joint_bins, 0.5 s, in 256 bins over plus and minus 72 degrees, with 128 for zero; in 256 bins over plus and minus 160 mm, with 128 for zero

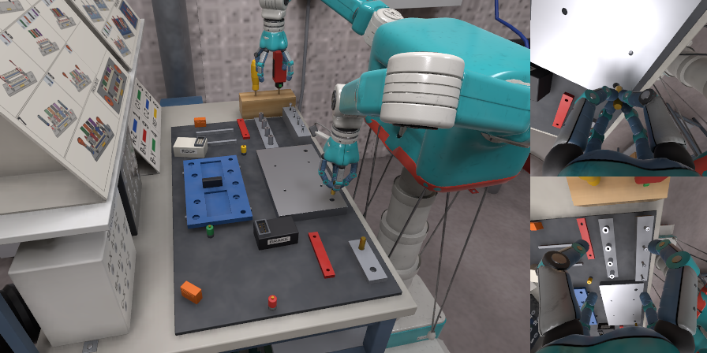R joints 99 85 -83 123 -70 86 106, 369 -309 201, 0 0 -100, -65 76 0, 100, tips 0 -57 123, 57 0 123, 0 57 123, -57 0 123. L joints 107 44 -101 130 -87 63 -2, 310 110 80, 4 1 -100, -27 -96 -2, 5, tips 0 8 122, 9 0 122, 0 -10 122, -9 0 122. Torso joints 459. Base. Camera 625 780 636, -17 -79 -60, -98 21 1

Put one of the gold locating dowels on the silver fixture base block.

128 128 128 128 128 128 128 203 128 128 128 128 128 128 128 128 128 128 128 128 128 128 124 138 105 128 148 0 128 128 128 128 128 129 128 127 128 128 128 129 128 128 128 128
